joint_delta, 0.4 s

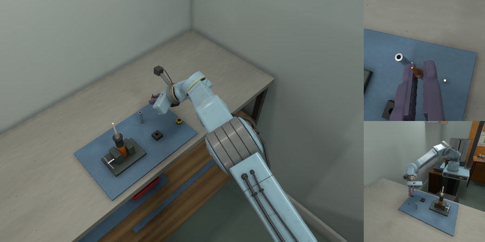R joints 9 63 -28 60 78 59 66, 832 -175 112, 75 33 -57, 40 -92 0, 8. Torso joints 524. Base. Camera 268 225 825, 46 -43 -78, -70 -71 -2

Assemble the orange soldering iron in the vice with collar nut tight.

R448403510581429544478492 B500500500
